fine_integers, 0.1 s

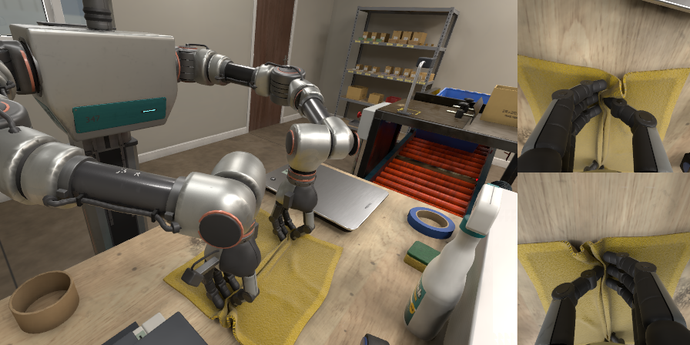R 686 -91 23, 0 0 -100, -99 -12 0, 4, tips 0 -9 145, 23 9 146, 0 12 148, -23 9 146. L 659 130 23, 0 0 -100, 99 11 0, 5, tips 0 9 144, 23 -5 144, 0 -15 147, -23 -9 146. Camera 912 -320 445, -56 68 -46, 74 67 8
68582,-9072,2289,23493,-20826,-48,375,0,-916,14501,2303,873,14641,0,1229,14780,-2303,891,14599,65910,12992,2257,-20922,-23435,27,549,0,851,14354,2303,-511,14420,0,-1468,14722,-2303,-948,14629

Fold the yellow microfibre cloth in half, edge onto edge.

68757,-9169,4489,23475,-20826,-48,0,0,-844,14498,2303,884,14675,0,842,14676,-2303,899,14600,66134,12983,4557,-20906,-23440,27,0,0,252,14153,2303,-566,14508,0,-631,14510,-2303,-634,14519
